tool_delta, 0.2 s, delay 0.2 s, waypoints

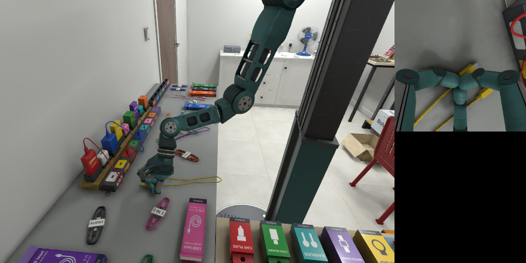R -171 577 547, -47 88 5, -37 -25 90, 1, tips 0 -10 136, 5 3 134, -9 5 136. Base. Camera 580, 1 53 85, 100 -1 0

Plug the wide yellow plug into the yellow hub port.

R505501492501502501499t500505496i494497496m508495494 B500500500
